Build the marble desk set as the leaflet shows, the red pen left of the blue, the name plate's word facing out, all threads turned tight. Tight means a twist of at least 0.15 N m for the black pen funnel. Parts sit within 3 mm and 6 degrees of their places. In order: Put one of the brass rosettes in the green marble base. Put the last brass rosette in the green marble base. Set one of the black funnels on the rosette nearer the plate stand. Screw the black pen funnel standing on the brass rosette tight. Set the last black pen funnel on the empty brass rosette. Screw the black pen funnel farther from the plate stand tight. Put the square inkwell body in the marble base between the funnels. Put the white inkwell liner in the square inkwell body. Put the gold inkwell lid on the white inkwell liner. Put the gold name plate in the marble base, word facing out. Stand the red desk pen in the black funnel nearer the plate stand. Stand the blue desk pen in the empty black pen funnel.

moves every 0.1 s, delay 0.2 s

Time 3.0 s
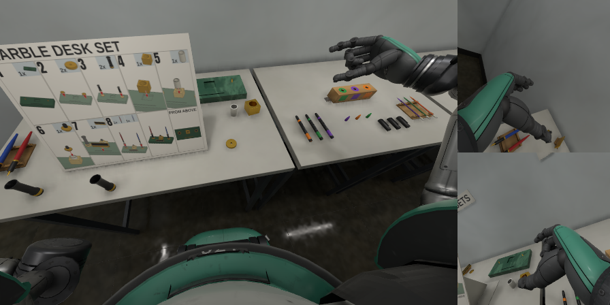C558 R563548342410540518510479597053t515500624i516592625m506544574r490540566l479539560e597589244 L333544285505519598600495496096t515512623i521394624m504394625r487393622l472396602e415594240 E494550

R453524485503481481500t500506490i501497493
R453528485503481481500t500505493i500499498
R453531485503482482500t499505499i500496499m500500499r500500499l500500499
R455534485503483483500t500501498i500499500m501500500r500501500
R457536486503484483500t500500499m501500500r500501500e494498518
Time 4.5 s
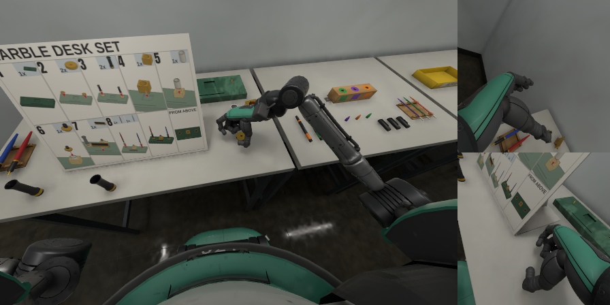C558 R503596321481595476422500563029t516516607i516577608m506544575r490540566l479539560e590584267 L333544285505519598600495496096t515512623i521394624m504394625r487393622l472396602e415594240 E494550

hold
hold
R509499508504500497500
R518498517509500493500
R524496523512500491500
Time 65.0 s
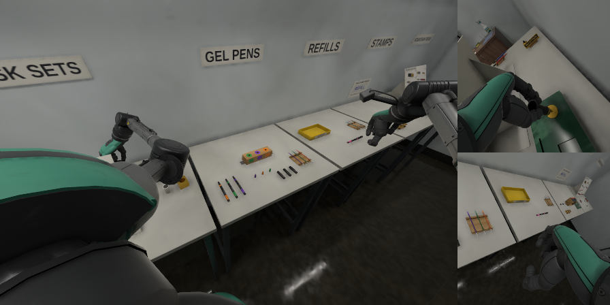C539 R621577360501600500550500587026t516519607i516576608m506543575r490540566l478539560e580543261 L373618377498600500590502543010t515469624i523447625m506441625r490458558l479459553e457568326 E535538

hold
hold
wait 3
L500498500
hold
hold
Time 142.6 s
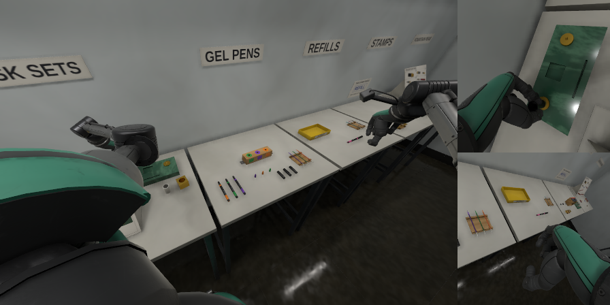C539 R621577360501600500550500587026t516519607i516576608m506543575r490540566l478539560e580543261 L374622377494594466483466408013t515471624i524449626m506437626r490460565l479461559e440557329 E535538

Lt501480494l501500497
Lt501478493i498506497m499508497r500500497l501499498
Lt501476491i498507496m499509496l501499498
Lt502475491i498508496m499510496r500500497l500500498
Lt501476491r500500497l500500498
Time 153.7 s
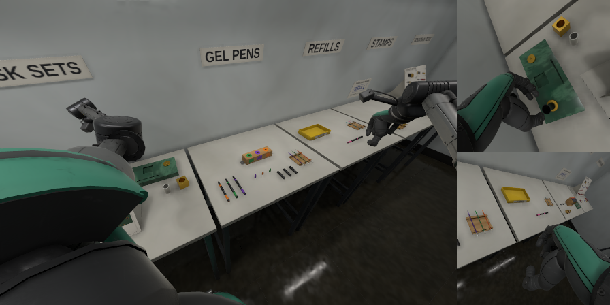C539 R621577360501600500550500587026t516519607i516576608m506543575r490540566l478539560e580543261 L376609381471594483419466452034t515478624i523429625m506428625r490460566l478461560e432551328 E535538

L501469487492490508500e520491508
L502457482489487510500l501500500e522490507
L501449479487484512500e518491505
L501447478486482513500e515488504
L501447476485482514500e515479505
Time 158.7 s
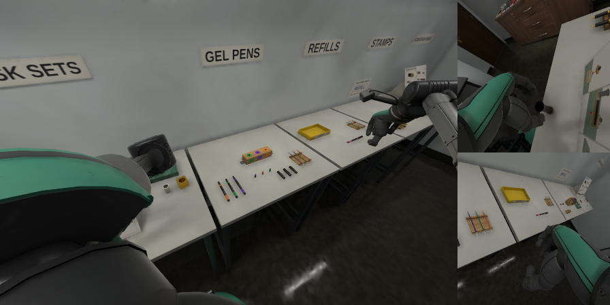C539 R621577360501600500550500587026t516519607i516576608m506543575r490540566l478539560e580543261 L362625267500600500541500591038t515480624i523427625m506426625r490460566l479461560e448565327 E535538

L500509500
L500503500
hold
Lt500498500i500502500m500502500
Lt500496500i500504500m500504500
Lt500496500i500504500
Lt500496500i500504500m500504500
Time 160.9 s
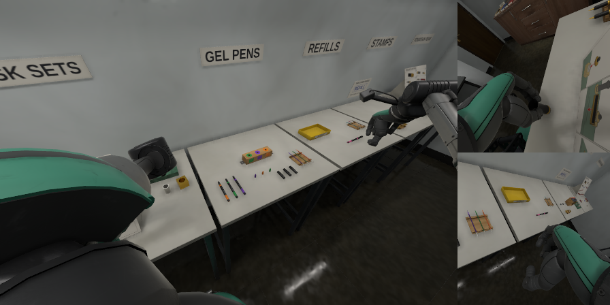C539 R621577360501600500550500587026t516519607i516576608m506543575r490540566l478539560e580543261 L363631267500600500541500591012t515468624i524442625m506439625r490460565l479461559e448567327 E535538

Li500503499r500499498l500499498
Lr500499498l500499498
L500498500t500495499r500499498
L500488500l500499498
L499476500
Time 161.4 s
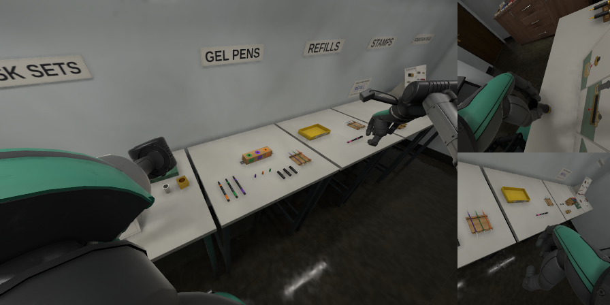C539 R621577360501600500550500587026t516519607i516576608m506543575r490540566l478539560e580543261 L363631267500600500541500591012t515468624i524442625m506439625r490459561l479460556e448567327 E535538

L497468499501500501500m500504499r500499499
L494462498503500503500t500494498
L487455497506501505500m500504498
L481449496508502507500r500500499
L479446496508502507500
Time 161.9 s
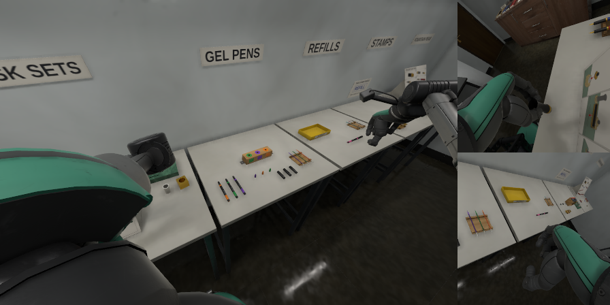C539 R621577360501600500550500587026t516519607i516576608m506543575r490540566l478539560e580543261 L361617267498600502541499591012t515467624i524442625m506439626r490458560l478459554e448563328 E535538

L479445497509502508500l500500499
L480445502509503508500t500493498
L482446509509504508500r500499499
L488449520509506509500e492494499
L493454531509508509500
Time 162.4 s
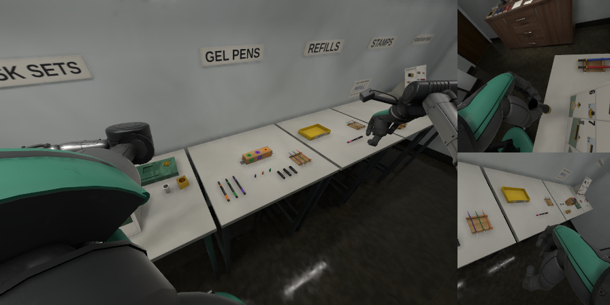C539 R621577360501600500550500587026t516519607i516576608m506543575r490540566l478539560e580543261 L350588267485597518545491589012t515467624i524442625m507440625r490458559l478459553e436555329 E535538

L499462541508509508500
L504470548507510507500
L509477553505511506500
L511481555504511506500
L511483555505511506500
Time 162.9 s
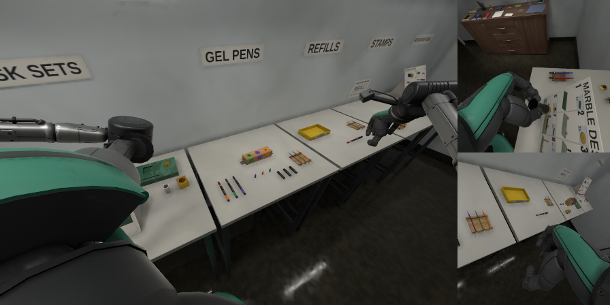C539 R621578360501600500550500587026t516519607i516576608m506543575r490540566l478539560e580543261 L346565285475590535559486579011t515467624i524442625m507439625r490457558l478459553e439553330 E535538

L511483555505511505500
L511483555504511505500
L511483555504511506500e520505499
L511484555504512506500
L512485555504512505500
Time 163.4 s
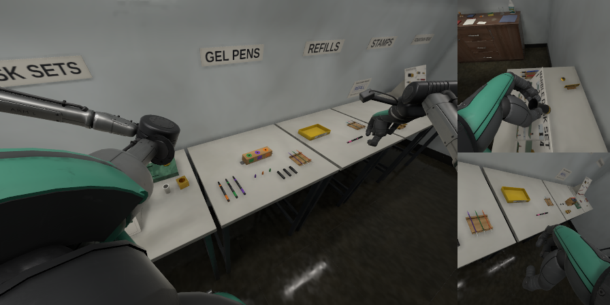C539 R621578360501600500550500587026t516519607i516576608m506543575r490540566l478539560e580543261 L352555316474584547576488564011t515467624i524442625m507439625r490457558l478459553e454554331 E535538

L514488555504512505500
L516493555502513505500
L520501554499514505500
L524509552497515504500
L527517548495515503500
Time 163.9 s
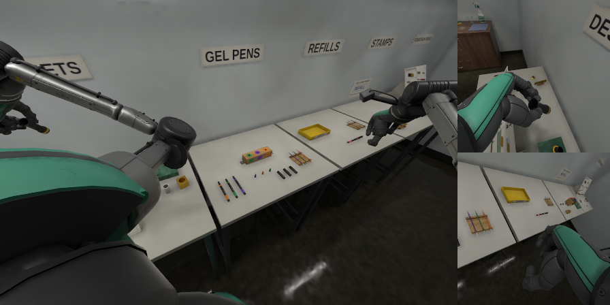C539 R621577360501600500550500587026t516519607i516576608m506543575r490540566l478539560e580543261 L360548347477579557589493545011t515467624i524442625m507439625r490457558l478459553e464556330 E535538

L529525542493515503500
L531533536491515502500t501494499m499505498r500500499l501500499
L532538530489514501500
L533542525488513501500
L533544522487513501500
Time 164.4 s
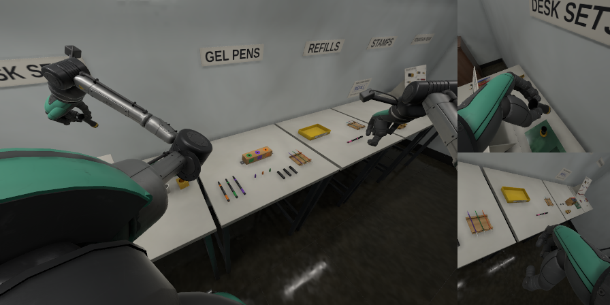C539 R621577360501600500550500587026t516519607i516576608m506543575r490540566l478539560e580543261 L375560372488584552598502518011t515467624i524442625m506440625r490457558l478459553e474563326 E535538

L532544521487512501500
L532545520487512500500
L532546520487512500500
L532545520487512501500t499493498
L532545520487512501500
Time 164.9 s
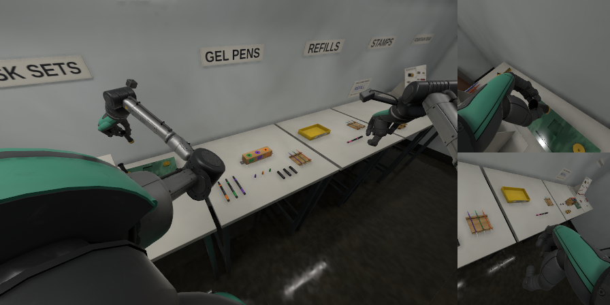C539 R621577360501600500550500587026t516519607i516576608m506543575r490540566l478539560e580543261 L393584384497595532600505494011t516467624i524442625m506440625r490458557l479459552e482573318 E535538

L532545520487512501500
L529541518488511500500
L525535516490510500500
L518525512493507500500
L512515507495504500500
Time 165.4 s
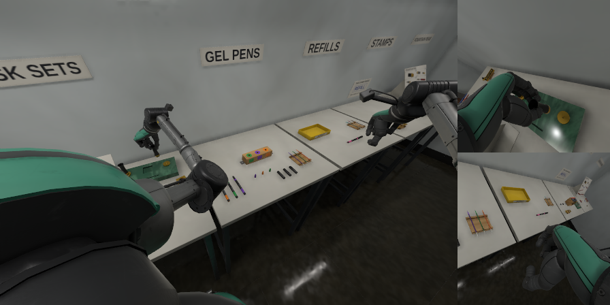C539 R621577360501600500550500587026t516519607i516576608m506543575r490540566l478539560e580543261 L411609393500600508596502471011t516467624i524442625m506440625r490458557l479459552e483578314 E535538

L506506503498502500500
hold
Lt498494498
hold
L499501500
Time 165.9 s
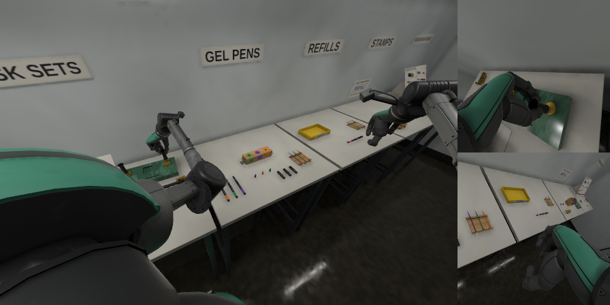C539 R621577360501600500550500587026t516519607i516576608m506543575r490540566l478539560e580543261 L417617397500600500593500463011t516467624i524442625m506440625r490458557l479459552e482579314 E535538

L498504501500500501500
L497507502501500503500t500495499m501503499
L497507502t500496499i500501500r500500501l500500501
L499507501
L499504500r500501502l500500502
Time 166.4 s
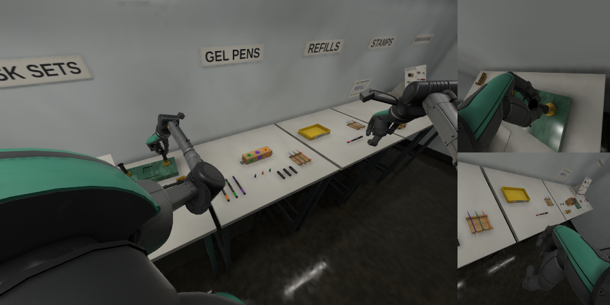C539 R621577360501600500550500587026t516519607i516576608m506543575r490540566l478539560e580543261 L416618397498600501593502464011t515467624i524442625m506440625r490458557l479459552e481580313 E535538

hold
hold
hold
L499500499
hold
hold
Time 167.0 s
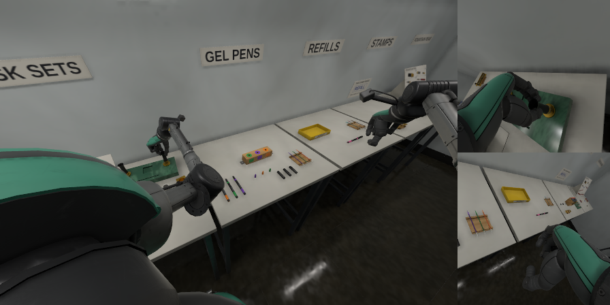C539 R621577360501600500550500587026t516519607i516576608m506543575r490540566l478539560e580543261 L415620398498600501593502464012t515468624i524442625m507440625r490458559l478459554e480581313 E535538

L500501500
hold
L500502499
hold
L500502500
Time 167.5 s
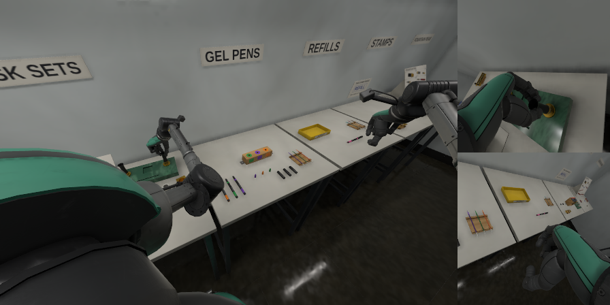C539 R621577360501600500550500587026t516519607i516576608m506543575r490540566l478539560e580543261 L415621398498600501593502464012t515468624i524442625m507440625r490458559l478459554e480581313 E535538

L500502500
hold
L500501499
Lt501494499i499502499m499504498
Lm499505498r499500499l500500499
Li499503499
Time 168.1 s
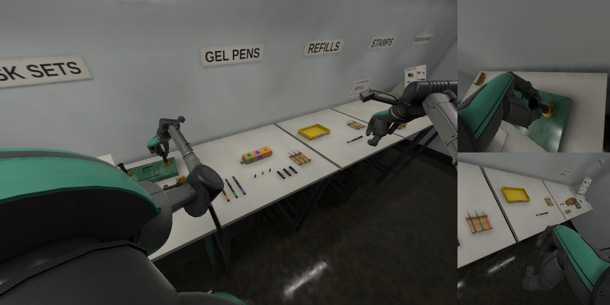C539 R621577360501600500550500587026t516519607i516576608m506543575r490540566l478539560e580543261 L415622398498600501593503464011t515467624i524442625m506440625r490458559l478459554e480581313 E535538

L500501500500502500500t500492498m500505498r500499498
L500501500500508500500t501490497i499505499m500506498l500499499
L500501499500515500500t501489497r500499498l500499498
L500501500499526500500
L500501500499535500500t499490497m500506497
L501502500500541500500i499505498
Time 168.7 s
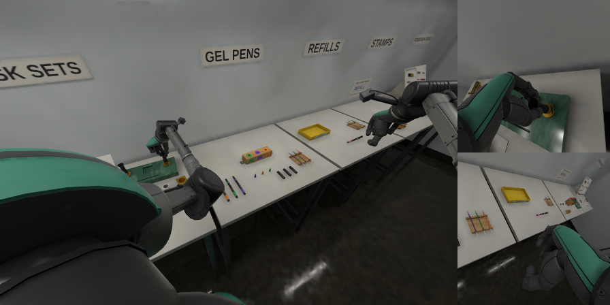C539 R621577360501600500550500587026t516519607i516576608m506543575r490540566l478539560e580543261 L415622398498600501586502448010t517466624i523442625m506440625r490457557l478458552e480583312 E535538

L500502500500546500500r500499499
L500502500500548499500
L500502500500548499500
L501502501500548499500
L501502501500548499500
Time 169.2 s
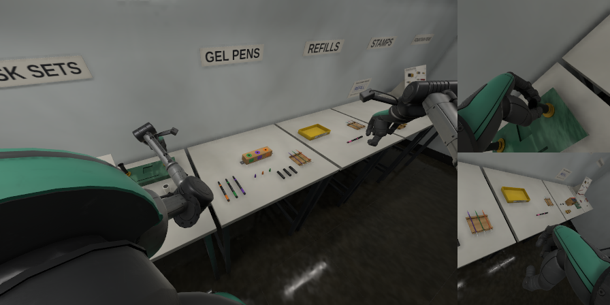C539 R621577360500600500550500587026t516519607i516576608m506543575r490540566l478539560e580543261 L415622398499600502522502403010t516466624i523443625m506441624r490457556l478458551e473589309 E535538

L501502500500548499500i500503499m500505499
L501502500500547499500e456484514
L501502500500544499500
L501502500499540499500
L501502500499531499500
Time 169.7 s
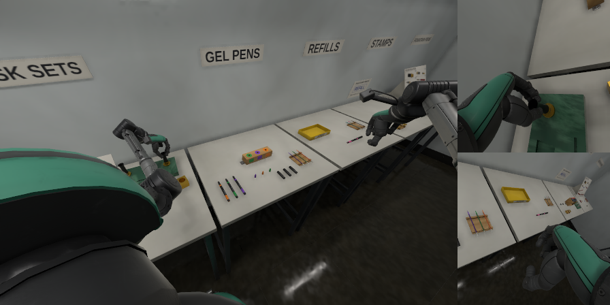C539 R621577360501600500550500587026t516519607i516576608m506543575r490540566l478539560e580543261 L415622398500600502439502421010t516467624i524444625m506441625r490457556l478458551e450586315 E535538

L501502500500521499500
L501501500500511499500
L501500500t497489496i499502499m500504498
L501499500500501500500
L502498500
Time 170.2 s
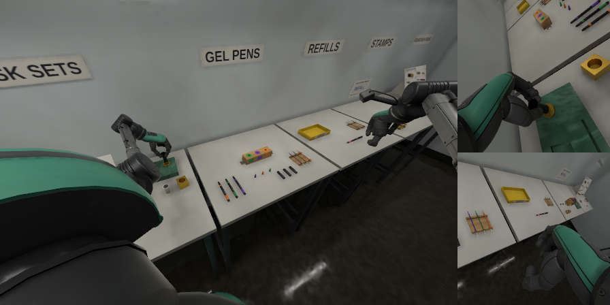C539 R621577360501600500550500587026t516519607i516576608m506543575r490540566l478539560e580543261 L415622398502600501412502452010t516467624i524444625m506441625r490457556l478458551e436576320 E535538

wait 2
Lt499492498i500502500m500503499
Lt500497500i500501500m500501500
Lt500501500i500499500m500499500
Lt500501500i500498500
Lt500501500i500497500m500498500
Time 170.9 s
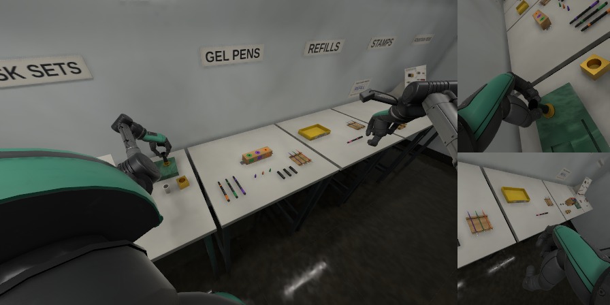C539 R621577360501600500550500587026t516519607i516576608m506543575r490540566l478539560e580543261 L416621397501600501412502452011t515468624i524444625m506441625r490457556l478458551e436576319 E535538

L500499500t500501499i500497500m500497500
Lt500504499i500493500m500493500r500501501l500501501
Lt500509499i500489500m500490500r500501502l500500503
Lr500502506l500501504
Lt500504500i500494500r500501504l501503504
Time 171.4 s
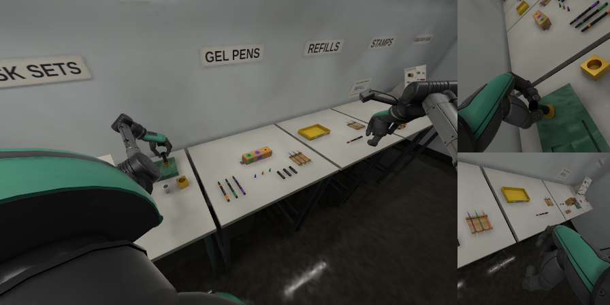C539 R621578360501600500550500587026t516519607i516576608m506543575r490540566l478539560e580543261 L416621398502600501412502452019t515472624i524439625m506437625r490457556l478458551e436576319 E535538

L500500500500499500500t500500501i500497501r500501507l501502505
L500500501499492502500r500501505
L500500501497483504500r500501503
L500499502494472507500r500500502l501500502e525517494
L500499503492463509500r500500501
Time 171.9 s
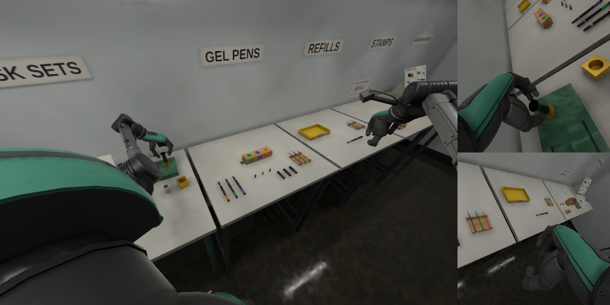C539 R621578360501600500550500587026t516519607i516576608m506543575r490540566l478539560e580543261 L416621398500600500415501448035t515478625i524429626m506429625r490459564l478461558e437577319 E535538

L500500503490456508500
L499500503487452507500
L497500503485450505500e517493506
L496500502486449503500
L496500501492449501500
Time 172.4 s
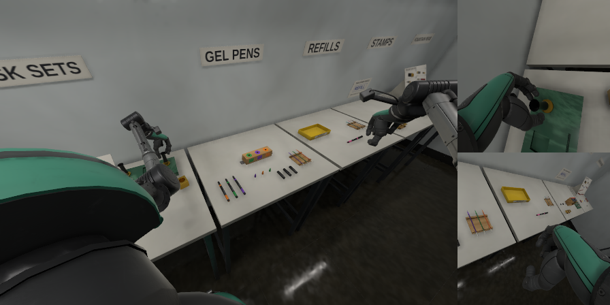C539 R621577360501600500550500587026t516519607i516576608m506543575r490540566l478539560e580543261 L415621398494598479470479407034t515478625i524429626m506429625r490460566l479461560e450583317 E535538

L496499500498449501500
L496499498500449501500
L497499497500449500500
L498500497500449500500
L498500497500449500500
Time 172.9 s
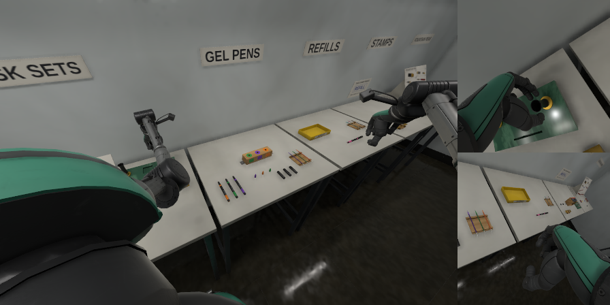C539 R621577360501600500550500587026t516519607i516576608m506543575r490540566l478539560e580543261 L414621398520594473557466425034t515478625i524429626m506429625r490460566l479461560e457580319 E535538

L499499496500450501500
L500499496500450501500
L500500496500449500500
L500500496500449500500
L501500496500449500500
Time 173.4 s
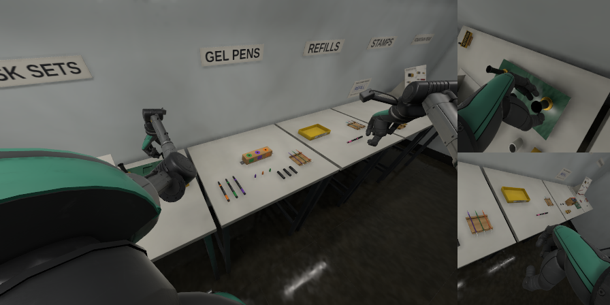C539 R621577360501600500550500587026t516519607i516576608m506543575r490540566l478539560e580543261 L413622397534594501594466503035t515478625i524429626m506429625r490460566l479461560e461576322 E535538

L501499497501449500500
L502499497501449500500
L502499498500450501500t500498499i500504499m500502500
L503500498500454500500i500506500m500504501
L503500498500459500500t500499500
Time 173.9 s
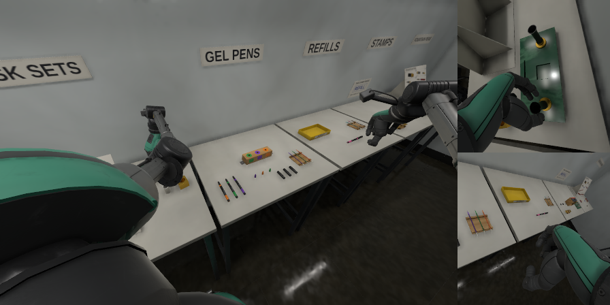C539 R621577360501600500550500587026t516519607i516576608m506543575r490540566l478539560e580543261 L414622396518594529551466579035t515479625i524429626m506429625r490460566l479461560e458567327 E535538

L502499499500467500500i500505500m500505500
L501499500501477500500t500501500i500506499m500506499
L501499500501488500500i500506500m500506500
Li500505500m500505500
Li500504500m500505500
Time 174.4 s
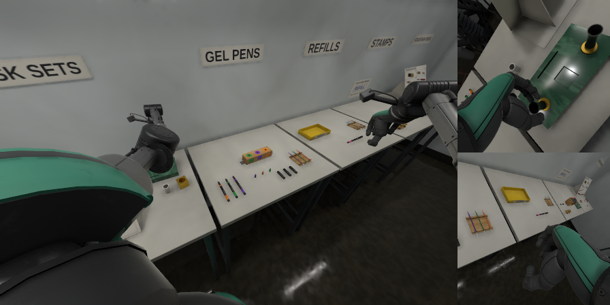C539 R621577360501600500550500587026t516519607i516576608m506543575r490540566l478539560e580543261 L414621396495594534489466593027t515478625i524437625m506435625r490460566l479461560e451560330 E535538

Li500505500m500505500
Li500505500m500503500
Li500505500m500500499
Lt500498500i500504500m500502499
Lt500494499i499501499m500504498r500500499l500500499
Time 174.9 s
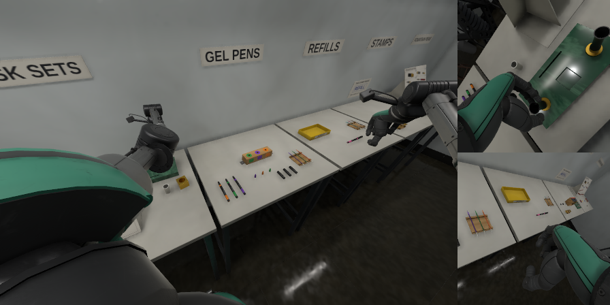C539 R621577360501600500550500587026t516519607i516576608m506543575r490540566l478539560e580543261 L414621396494594534486466593021t515478624i524444626m506441626r490460566l479461560e451560330 E535538

Lt501489498i499502498m500506498r500500497l500500498
Lt501491499l501500497
Li499503499m499507498r500500497
Lt500493499r500500497l501500497
Li500502500r500500497
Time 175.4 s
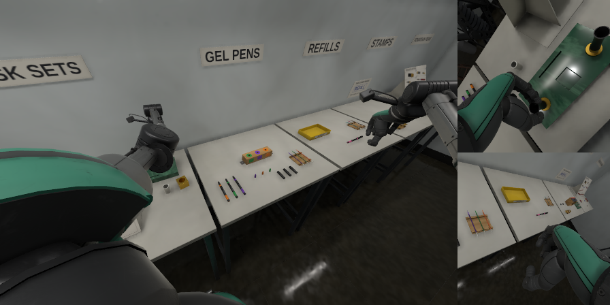C539 R621577360501600500550500587026t516519607i516576608m506543575r490540566l478539560e580543261 L414621396495594534487466593016t515475624i523447624m507441625r490460564l479461558e451559330 E535538

Lr500500497l500500498
Lr500500497l500500498
Lt499493499l500499498
L500500500500502500500t499495499i500499500m500505498r500499498
L499500501500510500500r499498500l500499500
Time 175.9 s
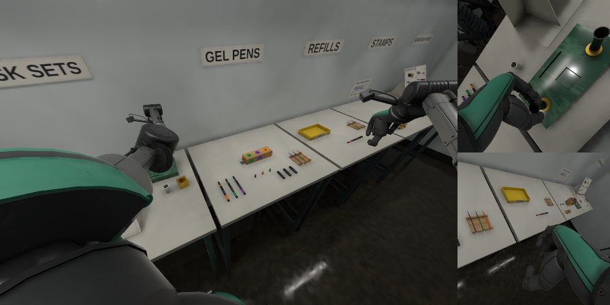C539 R621577360501600500550500587026t516519607i516576608m506543575r490540566l478539560e580543261 L414621396494594534487466593016t515475624i524448625m506441626r490460560l479461554e451559330 E535538

L499500502500520500500
L499500503500530500500
L499500504500539500500t499494498i499502499m500507497e514510497
L499501504500547500500t498493499r500499499l500499499e517514495
L499501504500551500500t498493498i499503499m500509496r500499498
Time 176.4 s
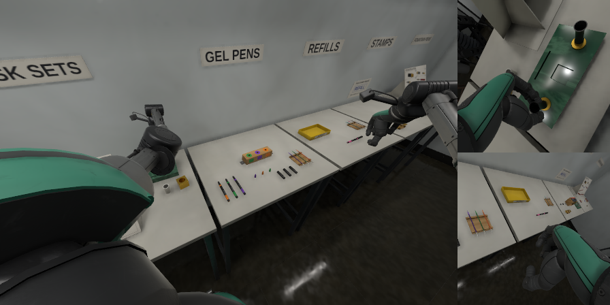C539 R621577360501600500550500587026t516519607i516576608m506543575r490540566l478539560e580543261 L414621397504594534513466593016t516475624i524446625m506441626r490458559l479460553e453562329 E535538

L499500504499552500500t498491498i499504499l500499498
L500500504499552500500t498490498m500510496r500499498
L501500504500553500500
L501500504500553499500
L502501504500552499500
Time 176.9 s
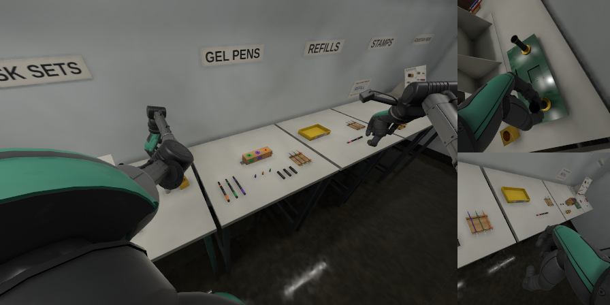C539 R621578360501600500550500587026t516519607i516576608m506543575r490540566l478539560e580543261 L414622398529594516582467546016t516475624i523447625m507441626r490457557l478458552e460571325 E535538

L503501504500552500500
L503501503500553500500
L503501503500553499500
L504501502500552499500
L504501502500552499500t498489497i500502499m499509496e491502500
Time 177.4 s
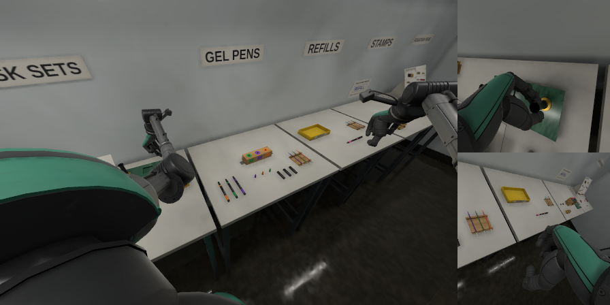C539 R621578360501600500550500587026t516519607i516576608m506543575r490540566l478539560e580543261 L414622399529594484584466457015t516475624i523447625m507442626r490457556l478458551e459578320 E535538

L504501501499552499500
L503501500499552499500
L503501499500552499500
L502500499500552499500i500501500
L502500498499552499500
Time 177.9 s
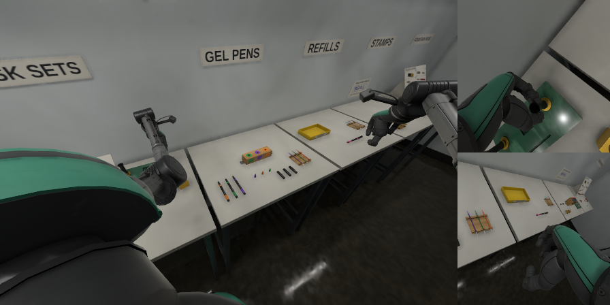C539 R621577360500600500550500587026t516519607i516576608m506543575r490540566l478539560e579543261 L415622399503594465512465407016t516476624i523448624m507442626r490457556l478458551e453579320 E535538

L501501498499552499500
L500501498499552499500
L499501497499552499500t495488497i499500500
L499501497499552499500
L498501498499551499500
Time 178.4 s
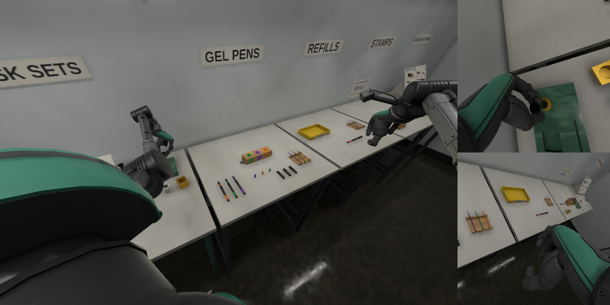C539 R621577360500600500550500587026t516519607i516576608m506543575r490540566l478539560e579543261 L416621399473594477429465439016t517476624i524448625m507443625r490457556l478458551e443574323 E535538

L497501498500547499500
L496501499500541499500
L497501500499532500500t494489497i500503499
L497501501500521500500t496493498i500502499m499506497
L498501502500511500500t499499500i500501500m500502500
